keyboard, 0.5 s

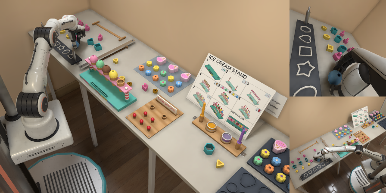R -513 1172 1744, -1 100 1, -2 -1 100, 43, tips 21 31 177, 34 97 179, 8 94 177, -14 58 83, -30 58 75. Base. Camera 1204, 0 70 71, 100 0 0

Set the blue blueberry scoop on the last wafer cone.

> d14 r101 s21 e2 x15 ring 0 2 -2 little 0 1 -2
